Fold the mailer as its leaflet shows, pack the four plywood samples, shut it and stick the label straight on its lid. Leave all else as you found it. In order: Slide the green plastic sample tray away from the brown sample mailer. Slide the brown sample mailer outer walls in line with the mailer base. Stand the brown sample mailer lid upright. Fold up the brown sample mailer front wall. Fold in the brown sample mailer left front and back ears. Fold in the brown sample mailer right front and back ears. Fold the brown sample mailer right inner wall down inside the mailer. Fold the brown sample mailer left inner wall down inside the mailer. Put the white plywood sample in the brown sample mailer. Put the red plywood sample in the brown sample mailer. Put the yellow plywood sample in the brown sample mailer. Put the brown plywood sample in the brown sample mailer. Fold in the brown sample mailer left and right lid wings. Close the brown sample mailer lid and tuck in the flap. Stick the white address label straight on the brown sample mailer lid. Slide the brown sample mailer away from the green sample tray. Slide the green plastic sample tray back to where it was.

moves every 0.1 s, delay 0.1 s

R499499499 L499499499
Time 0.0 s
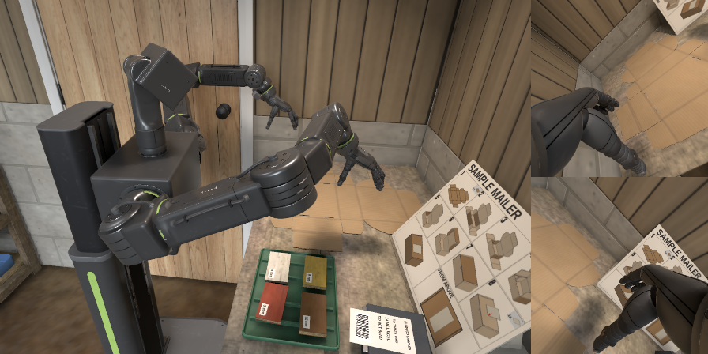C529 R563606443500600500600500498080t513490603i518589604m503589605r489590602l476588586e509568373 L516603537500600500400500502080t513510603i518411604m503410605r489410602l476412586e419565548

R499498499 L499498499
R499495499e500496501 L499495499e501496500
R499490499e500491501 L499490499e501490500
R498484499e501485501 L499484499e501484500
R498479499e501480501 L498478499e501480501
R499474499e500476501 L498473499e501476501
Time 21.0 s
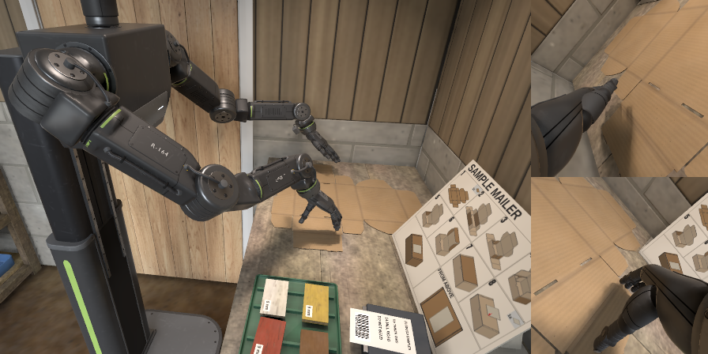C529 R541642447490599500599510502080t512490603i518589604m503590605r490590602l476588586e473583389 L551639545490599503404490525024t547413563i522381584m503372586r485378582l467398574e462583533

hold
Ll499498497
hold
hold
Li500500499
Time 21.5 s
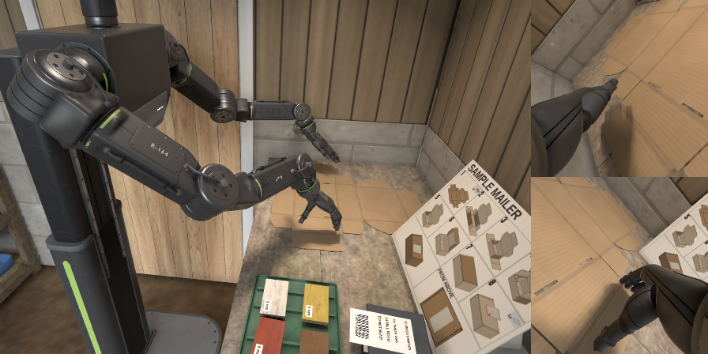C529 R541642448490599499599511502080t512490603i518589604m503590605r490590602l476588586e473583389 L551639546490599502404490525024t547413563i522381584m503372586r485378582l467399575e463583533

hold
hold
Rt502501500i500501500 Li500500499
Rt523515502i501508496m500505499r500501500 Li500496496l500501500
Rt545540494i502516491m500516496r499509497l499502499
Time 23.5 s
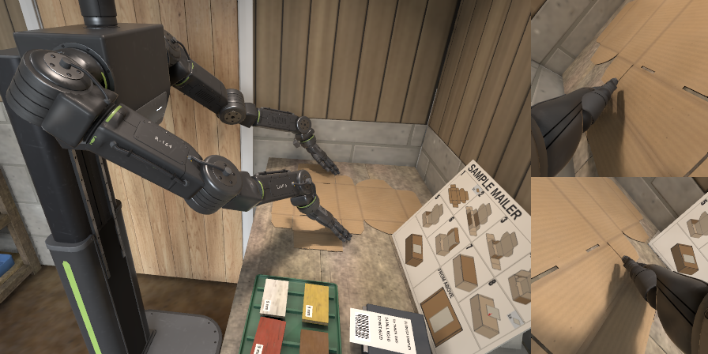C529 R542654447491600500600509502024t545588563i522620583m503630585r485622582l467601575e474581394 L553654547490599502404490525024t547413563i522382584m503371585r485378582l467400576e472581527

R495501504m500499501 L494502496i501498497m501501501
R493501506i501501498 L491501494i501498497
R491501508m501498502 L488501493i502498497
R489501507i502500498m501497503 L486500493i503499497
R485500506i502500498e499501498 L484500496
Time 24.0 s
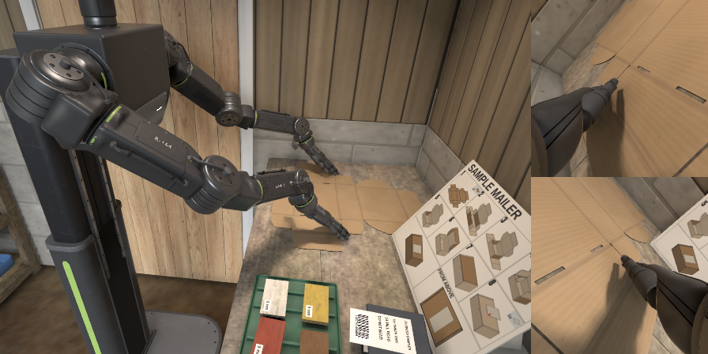C529 R540654449491600500600509502026t547587563i521621582m503631584r485622582l467601574e474581395 L551654546491600502403491524025t547413563i521380582m503370584r485378582l467399574e468584527

R482500504i502500498 L482500499i503500498m501502503
R479500502i502500497 L479500501i502500498
R476500502 L475500501i501503501
R472500501 L472500501i501500497m501504505r500499499
R469500500i499499501m501497504 L469500499i500500498
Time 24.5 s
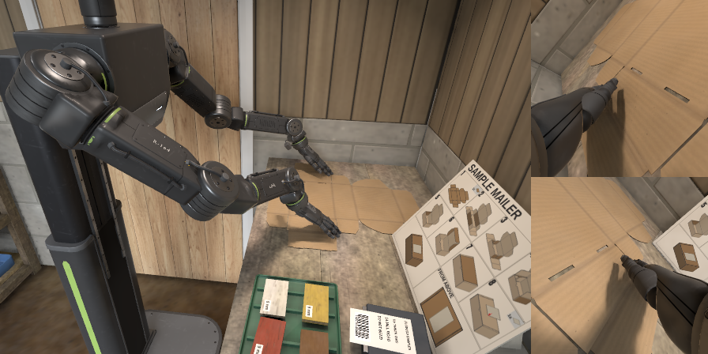C529 R533654450491600500600509502026t547587563i524620580m503630583r485622582l467602574e473583391 L544654545491600503404491525026t547413563i524379581m504369583r485378582l467399574e458588531

R467500497l499502498 L467500497i500499497r500501500
R466500494m501496505 L465500494i499499500m501504505
R464501491i499499502m501495506l499502497e491508476 L463500491
R463501487i499499502l500502498 L462500487m502505506r500500501
R462501482i500500501l500501499 L462500482i499501502r500500501l500501500
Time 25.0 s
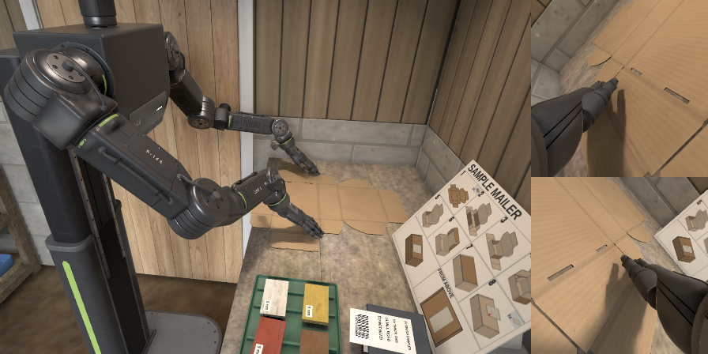C529 R520654449491600500600509502025t547587563i523620581m504630584r485622582l466603572e469588382 L531654544491600503403491525026t547413563i523379579m503369584r485379581l467398574e442590536

R462501478l500499501 L462500478m502505506
R463501474l500499501 L463501473r500501500
R465501471i500501500m499495505 L464501471m503505506r500501501l499497496
R467501469 L466501468m503506506r500499498
R470501468m498494506 L469501468m504507507
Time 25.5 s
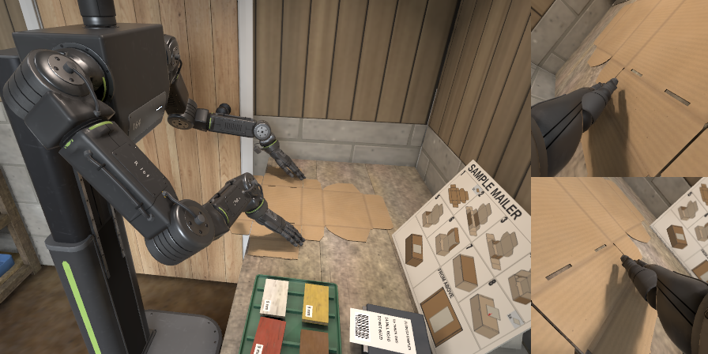C529 R505654439491600500600509503025t547587563i523621581m505630585r485622582l466603571e463591367 L516654534492600503403491524025t547413563i522380581m502370585r485380584l467401576e425591537

R473501469e486497468 L473501469l500497496
R479501473 L479501475m504503503
R490499479 L490500485m504503503
R499494486500500502500m498495506 L499494495m504503503
R504482491500499501500 L502481499
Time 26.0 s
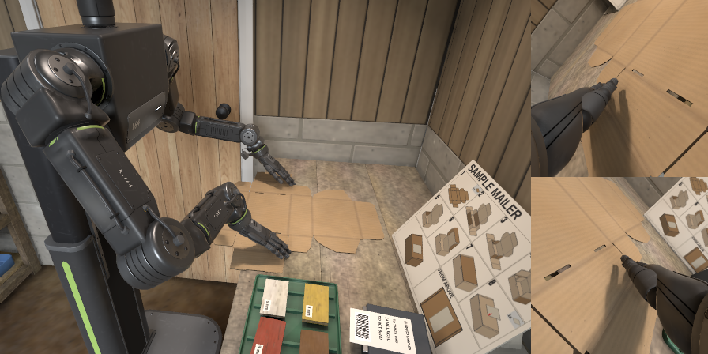C529 R496654427491600500600509503025t547587563i523621581m505629585r485622582l466603571e457591355 L506654523492600503403491524024t547413563i522380581m503371586r485380585l467399574e416593533

R507475492501496499500m498496504 L494474495500501500500m503503502
R513480486502489495500m499501499 L475480485498503496500m500499499
R519491480503483491500m501504496 L456492474497505493500m498497497
R524501474504478488500m501504495 L444502468496507491500m497497497l500501500
R527504472505477487500 L440506465496507490500m498498498l499499498
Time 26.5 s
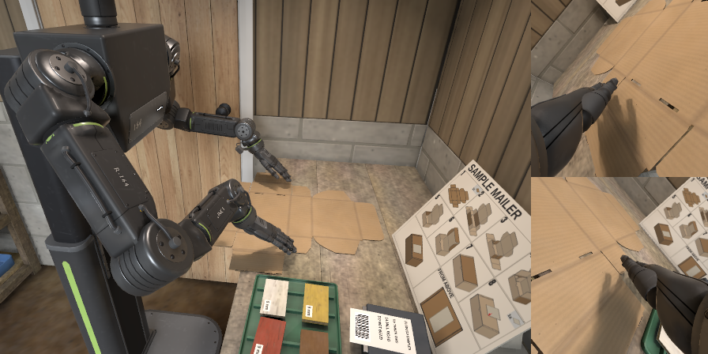C529 R501648422495600501599505514024t547587563i523621581m503626589r485622582l466603571e458586347 L501647518495600501404495527024t547413563i522380581m506373588r485381585l467398574e408590534

R529507471506476486500m500501498 L439508465495507490500
R529507471506476486500 L439509465495507490500l499497496
R529508470506475486500 L439509465495507490500
R529508471505476487500 L440509466496507490500
R530508474505478487500 L441511467496507490500l500498497
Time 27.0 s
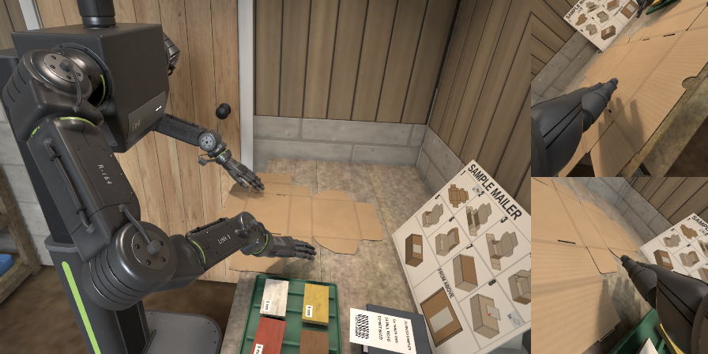C529 R514650411513599511586483547025t547587563i523621581m503628585r485622582l466603571e456578336 L476651502510599495408511537025t547413563i522380581m504371586r485381585l467399574e384582528

R531510481504482490500 L448513473496506492500
R533512490503488493500 L461516482
R534514499 L476515491
R534513504 L489510497
R528511505500500499500 L495504499
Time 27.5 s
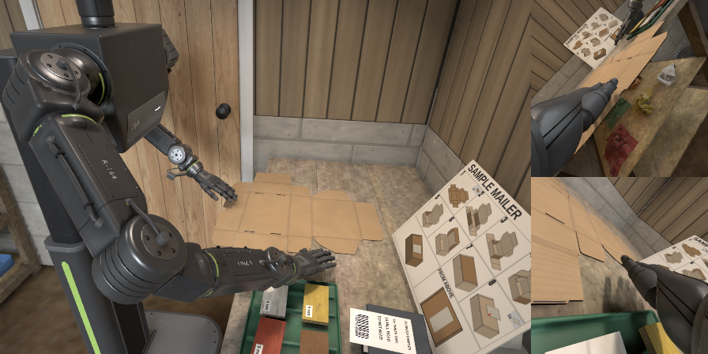C529 R529655405522595521569470566025t547587563i523621581m503628585r485622582l466603571e460577339 L457656491520597491413522543025t547413563i522380581m504371586r485380585l467399574e375572528

R516506503
R506502501
hold
hold
R499500500500500500500
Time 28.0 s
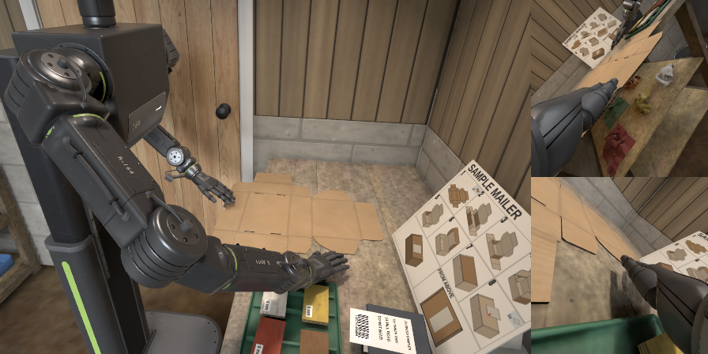C529 R536658406522595521569469566025t547587563i523621581m503628585r485622582l466603571e465579346 L456657490520598490413522543025t547413563i522380581m504371586r485380585l467398574e375572528

hold
Ll500501500
hold
Ll500498497
L500501500r500500499
hold
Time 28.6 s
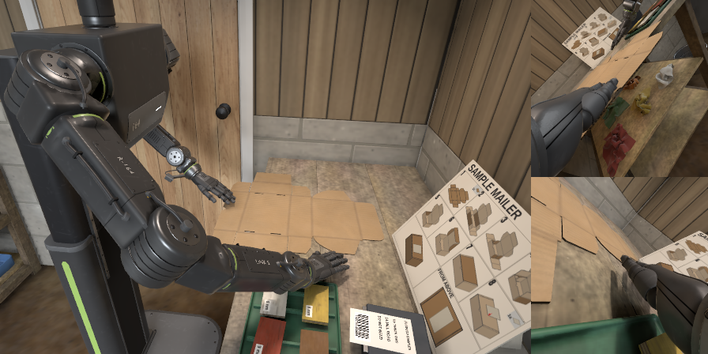C529 R536658406522595521569469566025t547587563i523621581m503628585r485622582l466603571e465579346 L456657490520598490413522543025t547413563i522380581m504371586r485380584l467400575e375572528

hold
Lr500497496
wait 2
L500505502
L500510503
L500514504l500501500
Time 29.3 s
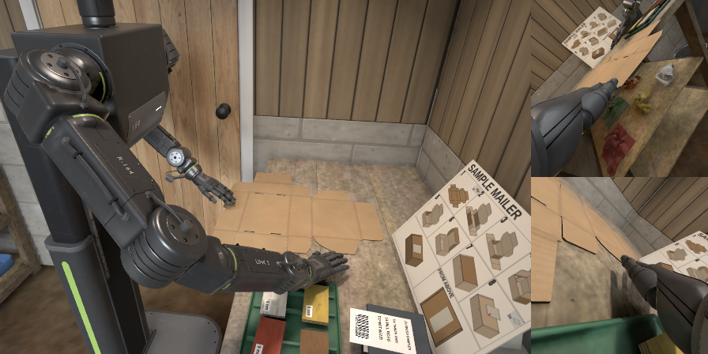C529 R536658406522595521569469566025t547587563i523621581m503628585r485622582l466603571e465579346 L456659491520598490413522543025t547413563i522380581m504371586r486381586l467398574e376573528

R500500501 L500515503
R501503505 L500516503r499498497l499498497
R502506510 L500515503500501500500r499498497
R504507517 L500510503r498498496
R505506522 Lr498498496
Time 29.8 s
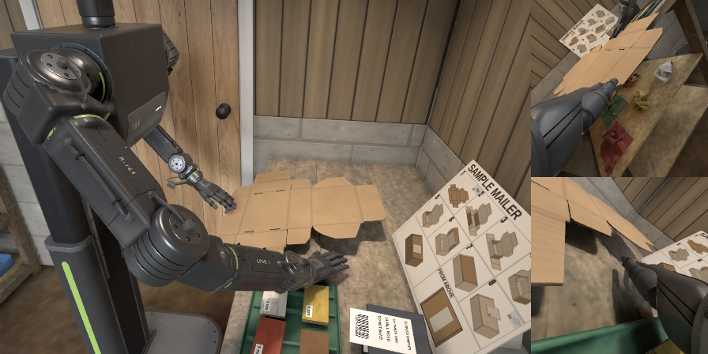C529 R537660409522595521569469566025t547587563i523621581m503628585r485622582l466603571e465579347 L457665492520597490413523544025t547413563i522380581m504371585r486380584l467399574e380576531

R506503527 Lr499498496
R507501530 Lm499501501r499498495
R508499533
R508499532 L499498500
R505499523 L500489498r500500501
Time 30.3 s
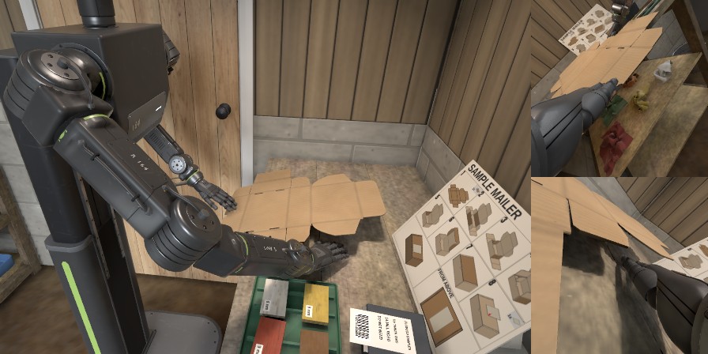C529 R540661421522595521569469566025t547587563i523621581m503628585r485622582l466603571e469582357 L457666492520597490413523544025t547413563i522380581m504370585r485378580l467398574e382576532

L501478497r500499501l500501500
L504470494m499501502r501500502
L509470490r501501501l500498497
Rm500499501 L524479482m501500500e491517472
L540490473e503537460
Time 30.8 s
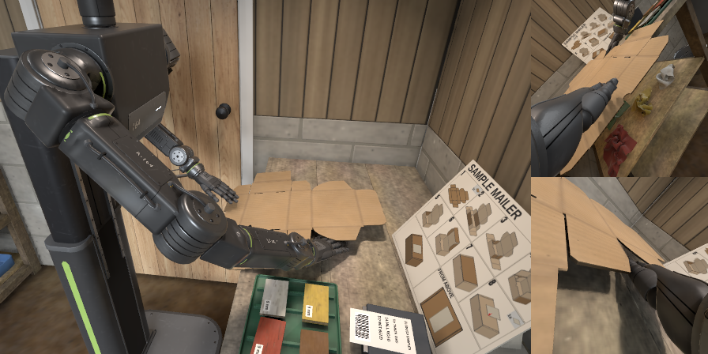C529 R541661426522595521569469566025t547587563i523621581m503628585r485622582l466603571e470582362 L459656490520598490413522544025t547413563i522380581m503371586r485378582l467400575e377573529

Rm500499502 L553497466m500500499e516550453
L556499464m500501500e526550455
L549502469
Rm500501499 L538507476m500497496
L523513486
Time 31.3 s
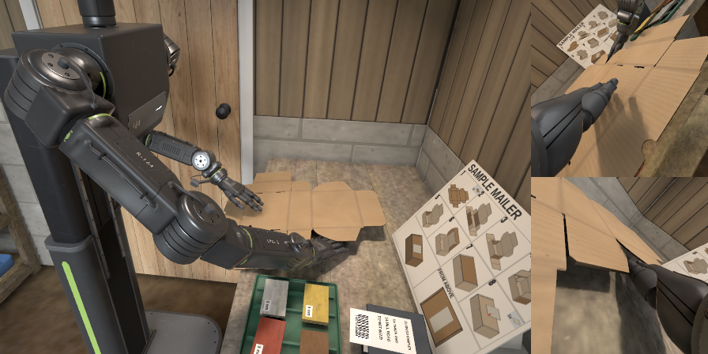C529 R541661426522595521569469566024t547587563i523621581m503627588r485622582l466603571e470582362 L481656478520598490413522544022t547413563i522380581m504376591r485378582l467398574e384591512

Rm501502498 L511518494l500501501
Ri500498502 L504522498m500497496l499499498
Rm500500499 L502523499m500499498
Ri500499501m500500499 L501518500m500501500r500501501
Ri500501498m499500500 L500513500i500501502m500503503r500501501l500498497
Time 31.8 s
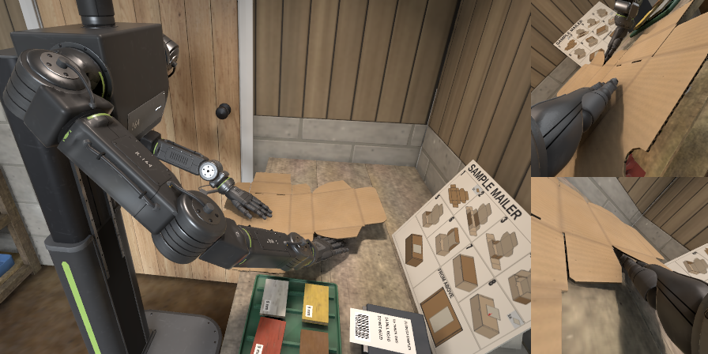C529 R540661425522595521569469566024t547587563i522618584m504629586r485622582l466603571e470582362 L486662475523597489414525544027t547413563i522377578m503368581r485376579l467398574e391597509

Li500502502m500504504r500501502l500499498
Ri501502497 Li500503504m501504504l500499498
Ri501503496 Lm501505505r500503504
Ri501503496 Li501504505m501506505r500504505
R502497500 Li501505506m501506506r500505506l499500498
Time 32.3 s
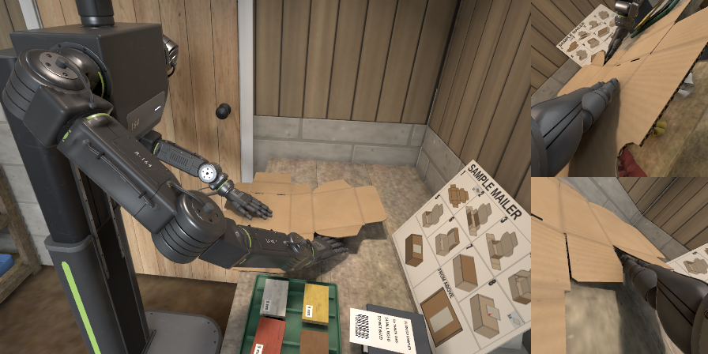C529 R540661426522595521569469566024t547587563i522619583m503629586r485622582l466603571e470582362 L487663475525596488414528543029t547413563i522376577m503367580r485375578l467397572e392597510

R511489500500498500500 Lm501507506r500505507l499500498
R519477500500495500500 Li500507509m501508508r500506507l499500498
R517461500500488500500i500502498 Li500508509m501510510r500508509l499500498
R506450498500482500500t499501499i500502498 Li501507508m501508509r500508509l499500497
R492445498500477500500i500501499 Li501507509m501508509l499499496
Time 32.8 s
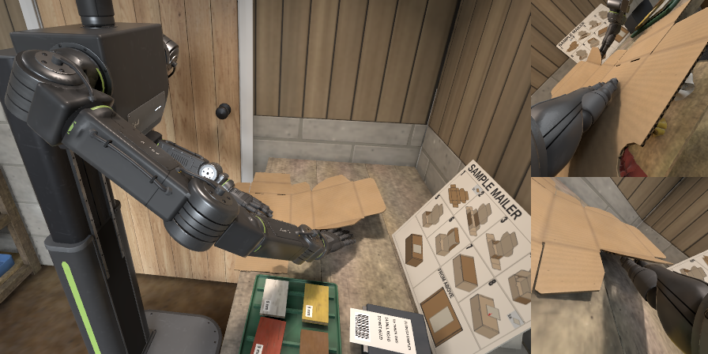C529 R545653426521595523563469572026t546586564i523621580m503629586r485622582l466603571e476576362 L487663475525596488414528543027t547413563i522377578m503368580r485376578l466397572e392597510

R482447500501476501500i500499501 Li501508509m501508510r500508509
R474452502501475501500i500499502 Lr500509510l501500500
R469457504500475501500t502501497 Li500510510m502509511l500498500
R462465507500476501500t504500497 Li500510510m502509511r500510511l501501503
R456473510500479504500 Li501510511m502510511
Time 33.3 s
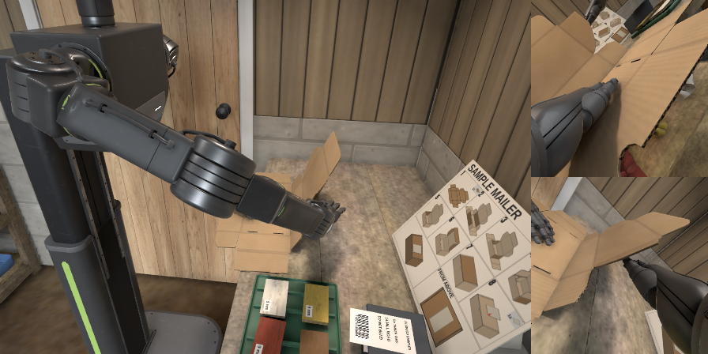C529 R536631426512595529533469589024t543588563i523621581m503629586r485622582l466603571e483553353 L487663475525596488414528543027t547413563i522378579m503368581r485376579l466395569e392597511

R445485515501485514500t505499499 Li501509510m502511512r501510511
R438497520501492526500 Li501510510r501511511
R437515524499495537500e512493524 Li501510511m502511512
R445531525496496540500e514510538 Li501511511m502511512
R462541520491495532500t503499500e514522546 Lm502510511
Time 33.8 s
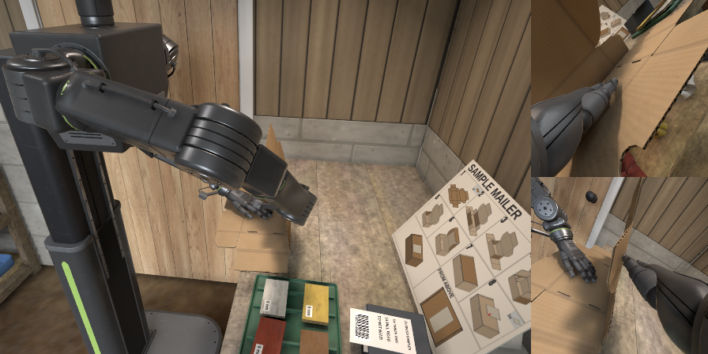C529 R511629433478593529526477594024t546588561i523621581m503629586r485622582l466603571e486543353 L487662475526596488414528543026t547413563i522378580m503369583r485377581l467397571e392597511

R478544514486493518500e510522545 Lr501511510
R489540507484494499500t502499501e505516529 Lm502511512
R495535503485495483500t500499502i500500499e501509513 Lm502512512
R498528501489497477500t498500501i500499501 Li500511510m501512513r500511510
R499521500492498478500m501500500 Lm501512512r500511511
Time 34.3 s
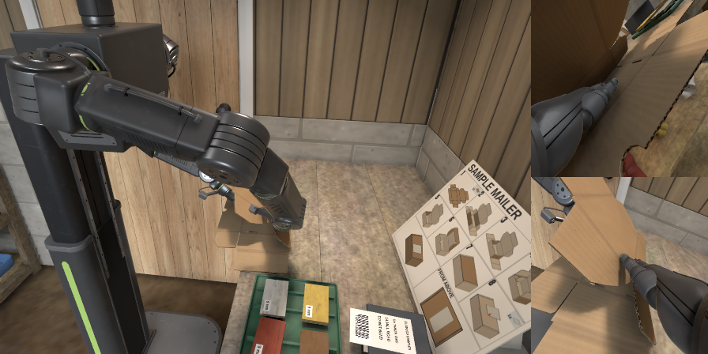C529 R502646436467594509522499598028t549587562i523625576m503631583r485622582l466603571e489550368 L487662475526596488414529543026t547413563i523379581m504370584r485378581l467397571e392597511

R499516500494499486500t499500501 L496511501r500511511
R499509500495499495500t497500502i498494508m501497504 Lm502513512
R499497501500500511500t497500503i498493510m500496505
R500482501505501523500t496500503i497492511m500495506e497507494 Li501511510m502513513r502511510
R502466498512503524500t496499504i497492511m500495506e491507477
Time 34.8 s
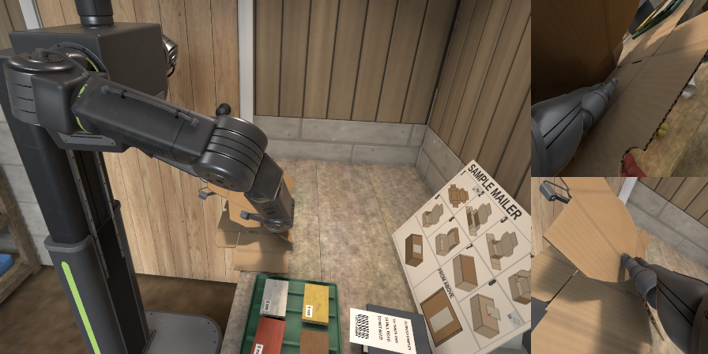C529 R502648436475596509521497598028t548588561i523625575m503632582r485622582l466603571e488551366 L487662475526596488414529543025t547413563i522379581m503370584r485378582l467397571e392597510

R507454493516505513500t499499503i499492509m501494506e487501463 Lm502514513
R524447484515506490500t500499501i500493508m500498502e485487453 Li500511511
R541449477511505470500t502500499i501497503m500501499 Lm501514513
R549462476505503463500t499501499i501502497 Lm501514514
R548478480502502468500t502500499i501504495 Lm502515514
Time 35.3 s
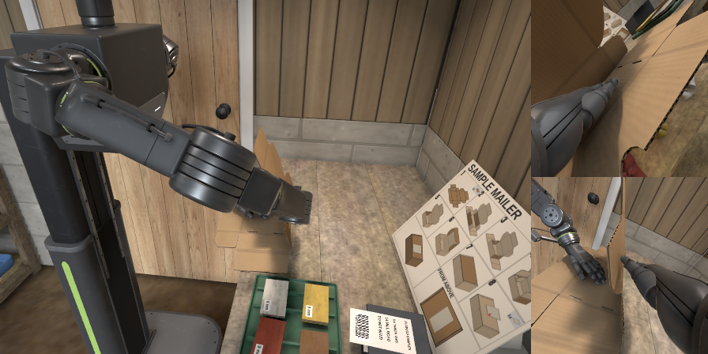C529 R512628432479594529526477594022t546587563i521616587m504628587r485622582l466603571e484550351 L487662475526596488414529543025t547413563i523380581m504370584r485379582l467397571e392597511

R544494486500501477500t499501499i501504496m500501499 Lm502515514
R539503490500502486500 Li500511510
R529506493500504492500t499500500i500501499
R519505496500505497500 Lm502515514r501510510
R510503498t501499500 Lm502516514
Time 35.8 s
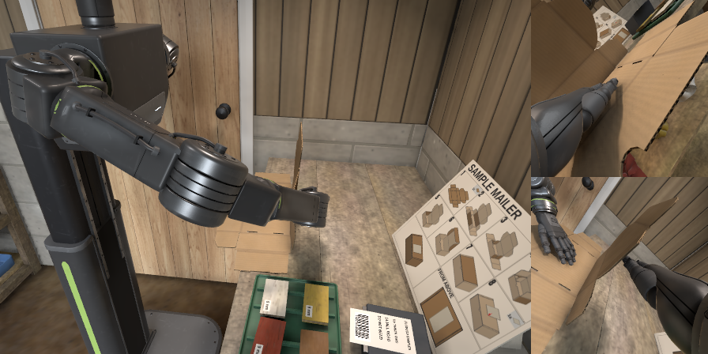C529 R530627427506595530522469593024t545588562i522620582m504629586r485622582l466603571e481553347 L488662475526596488414529543025t547413563i522380582m504370585r485379582l467397571e392597511

R504502500500502499500t502499500
hold
R500500500
Rt502500500 Li500510509
Lm502516514
Rt499500500 Lr501509509
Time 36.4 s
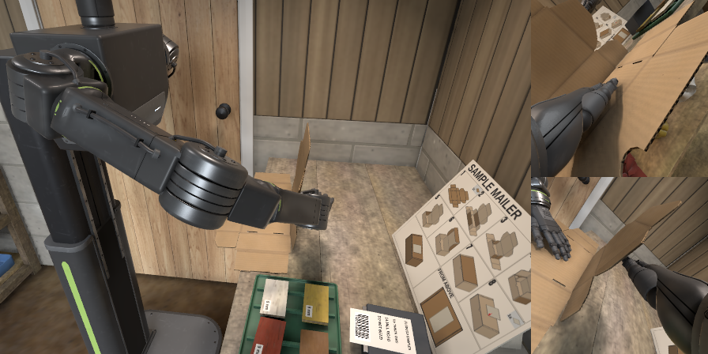C529 R531627427508595530524469592025t546587562i522621581m504629586r485622582l466603571e481554348 L488662475526596488414529543025t547413563i522380582m504371585r485379583l467397571e392597511

R500500501t500500501
R501500502
Rt501500500 Lm502517515r501509508
Lr501508508
hold
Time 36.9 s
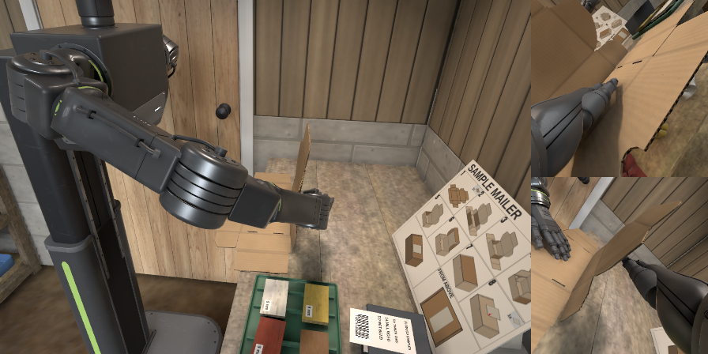C529 R532627427508595530524469592025t546587563i522621581m504629586r485622582l466603571e481554348 L487662475526596488414529543025t547413563i522380582m504371585r485379582l467397571e392597511

Rt501500500 Lr501509508
Rt502499500 Lr501509508
R501500488499500500500 Li500509510
R502498466498499501500t500500499 Lm502518516
R504497446496498501500t501500500 Li500509509
R505496435496498501500t499500500 Li500510510r501509509
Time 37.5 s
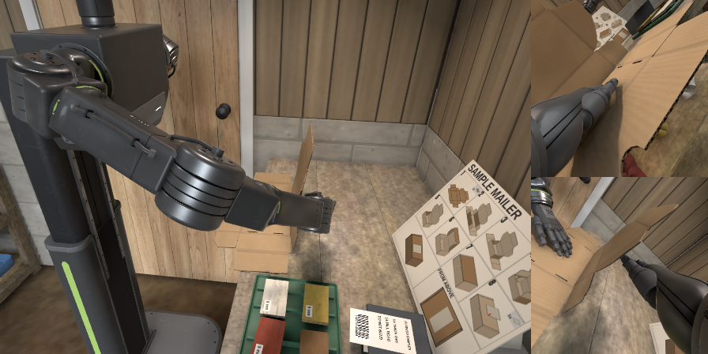C529 R532627421508595529523470593025t547587562i522621581m504629586r485622582l466603571e480553346 L487662475526596488414529543025t547413563i523380582m504370585r485379582l467397571e392597511

R501497437496498502500 L496508501503500507500i500509509
R495497445496497502500 L496501500i500508508
R479499463495497502500 L497491499503499507500r501507507
R460500485494496502500 L498479498503498507500i500507506
R443501503493496502500 L489475500502498504500i501505503m502515512r501505505
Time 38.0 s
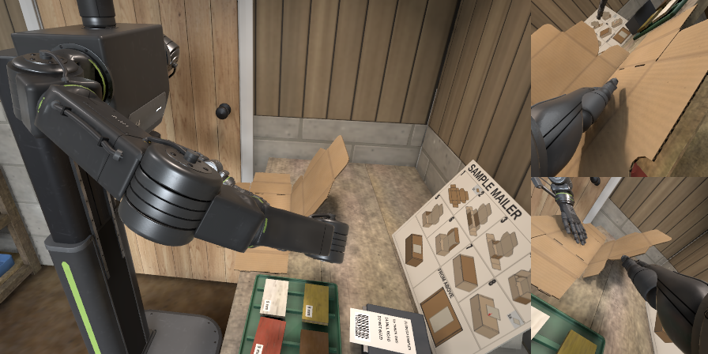C529 R530626397505597523520477595025t546587562i522621581m504629586r485622582l466603571e474549335 L488659474524596488413527542019t547413563i522386589m504377592r486384588l467397571e391597509

R435501512493495501500 L473480505501501501500i501500499m501511508r500496496
R440501513494496501500 L455490510499504499500i500492492m499495497r499494494
R455501511496497501500 L442500515498506497500m499487490r499493492
R473501508498498502500 L436505517498507496500i500492492m499486488r499496495
L433508518497508496500m499492492
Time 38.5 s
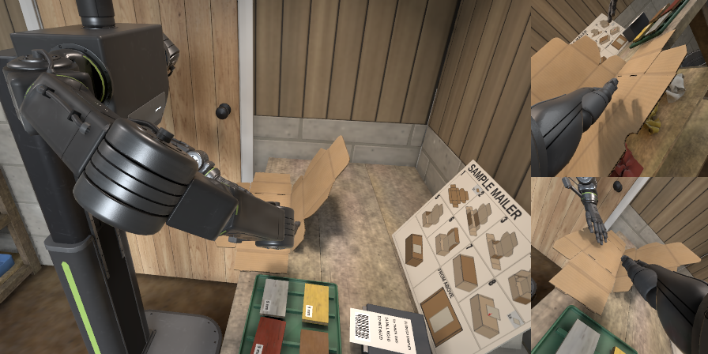C529 R507627400503599515515485598025t546587562i522621581m504629586r485622582l466603571e469539327 L472653476524596487415527545018t547413563i522386588m505379594r485380583l467397571e380588513

L434509517497508496500m499496495r500499499
L436511516497507496500i500497496m499497496
L448517513496506495500m500497497
L466527508496504495500i500499499
L483534504496502495500
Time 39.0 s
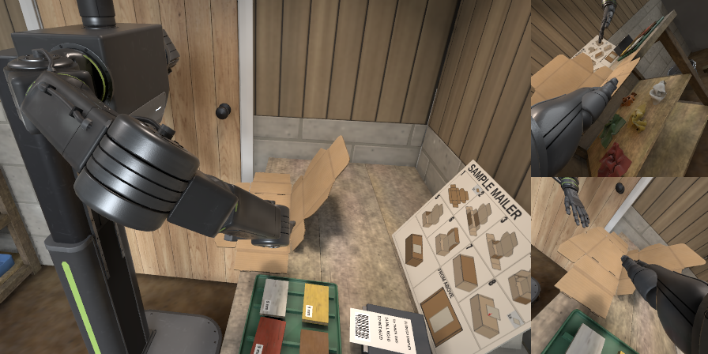C529 R505627400502599514514486598025t546587562i522621581m504629586r485622582l466603571e469539327 L446658482530594481422535552023t547413563i522383586m504371586r485379582l467397571e380570536

L494535501496501495500
L497527500497501496500i500500499
L499516500
Li500499499
Li501496496
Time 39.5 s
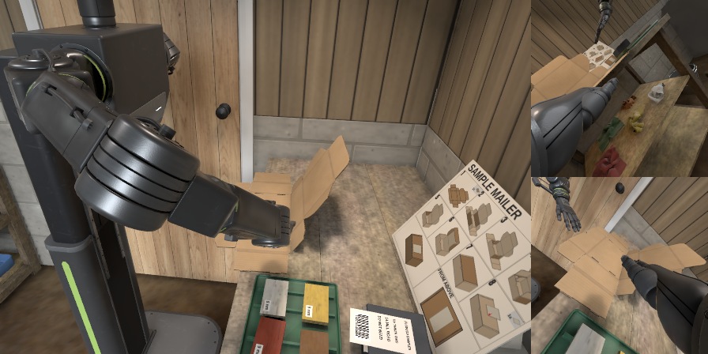C529 R505627400502599514514486598025t546587562i522621581m504629586r485622582l466603571e469539327 L444670482535590476426543551022t547413563i522385588m504371586r485379582l467397571e389577537

hold
Li500500499
Li500500499
Li500498497
R498499500
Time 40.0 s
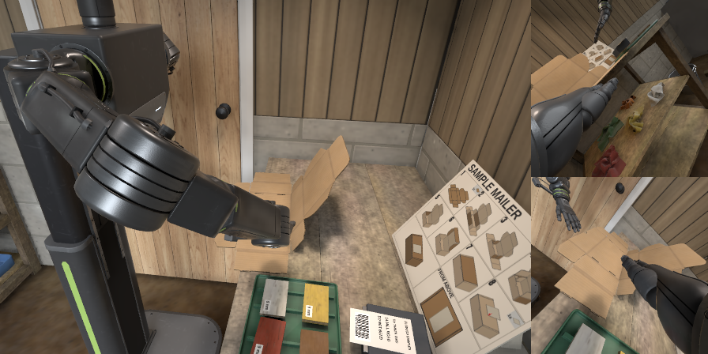C529 R505627400502599514514486598025t546587562i522621581m504629586r485622582l466603571e469539327 L444670482535591476425542552024t547413563i522382584m504371586r485379582l467397571e389578537

hold
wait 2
R499500499t501500500
Rt512493503i500499502m500499501
Rt525469515i498495505m500497502r501498501l501500500
Rt518439528i496492507m500489505r502496503l503501500
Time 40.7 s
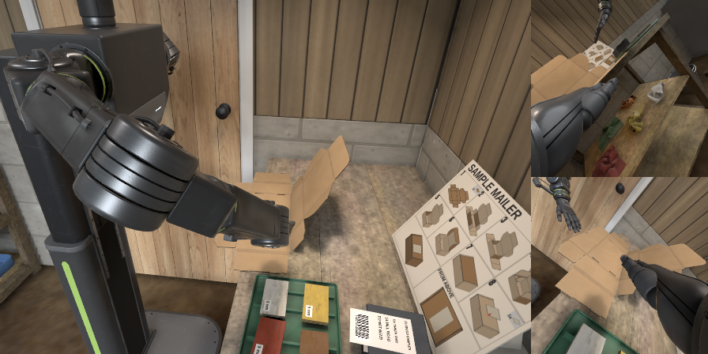C529 R505627400502599514514486598026t549586563i522621581m504629586r485622582l466603571e469538327 L444670482535591476425542552025t547413563i523380581m504371586r485379582l467397571e389578537

Rt489417532i496492506m500485504r503492505l505501499
Rt449413515i498494503m500490501r503492504l506502498
Rt446439500m500496499l505501498
Rt464466490m500497500l503501499
Rt486487491
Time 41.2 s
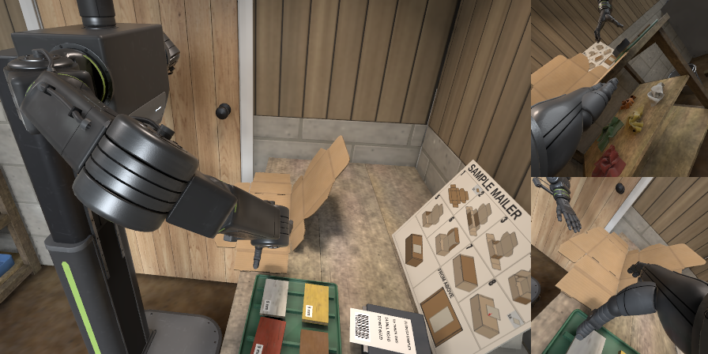C529 R505627400502599514514486598080t527482597i518610589m504614590r489612588l473605569e469539327 L444670482535591476425542552025t547413563i523380581m504371586r485379582l467397571e389578537

Rt496495495
R499500504499500500500t498501501i500498503m500496503r500497503l501498503
R500502524498500500500t499508506i500492507m500491507r500491507l502494508
R502505546497499500500t499511509i500489509m500487509r500488509l502490510
R504507563496499500500t500510507i500487509m500487509r500487509l502490510 L499500500
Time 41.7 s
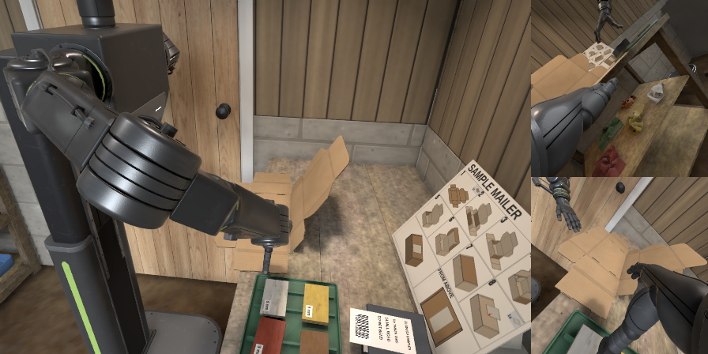C529 R505628402502599513514487598080t513471592i518607592m504607594r489608591l475603572e470538329 L444670482535591476425542552025t547413563i523380581m504371586r485379582l467397571e389578537

R504508568496499500500i500487508m500488508r500488508l501490508
R503508569496499500500t500503502i500493504m500495503r500495503l500494505
R503507569496499500500t500504502i500494503m500494503r500494503l500496503
R502507569496499500500t500505503l500497502
R503508568496499500500t500506503i500498501m500499500
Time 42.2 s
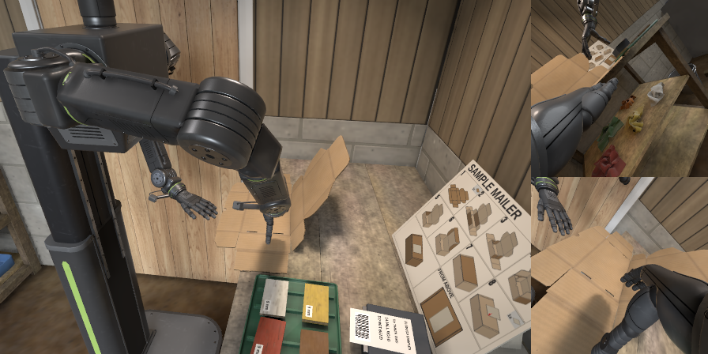C529 R506631430500600507513493599080t513483600i518592603m504592604r489593601l476591584e488535357 L444670482535591476425542552025t547413563i523380581m504371586r485379582l467397571e389578537

R503512564497499500500t500508502i499493503m500496501
R503518557498499500500t500501500i500499500m499500500 L500500500
R504529546t500505502m500499500 L505500499
R504537535t500499500i500503499m500501500 L512501498
R503537523500500499500 L521501496
